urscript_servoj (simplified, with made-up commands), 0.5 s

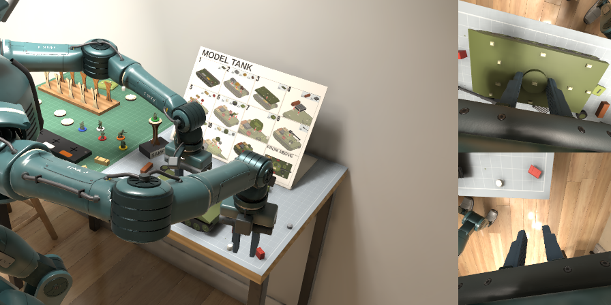R joints 108 62 -122 92 -82 74 -17, 474 -388 99, 1 -1 -100, 69 -72 1, 26. L joints 87 -10 -100 60 -88 79 98, 472 -117 67, 0 -1 -100, -46 89 -1, 39. Torso joints 371. Base. Camera -8 -1052 888, 45 70 -56, 87 -49 7
right: servoj([1.8871, 1.0863, -2.1284, 1.6020, -1.4399, 1.2932, -0.3048])
right: rq_move(194)
left: servoj([1.5145, -0.1687, -1.7467, 1.0540, -1.5362, 1.3841, 1.7072])
left: rq_move(164)
set_torso([0.371])
set_base([0.000, 0.000, 0.0000])

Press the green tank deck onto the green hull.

right: servoj([1.8815, 1.0803, -2.1281, 1.5901, -1.4351, 1.2914, -0.3115])
left: servoj([1.4697, -0.1844, -1.7719, 1.0138, -1.5562, 1.3510, 1.6891])
left: rq_move(172)
set_base([0.000, 0.000, -0.0003])
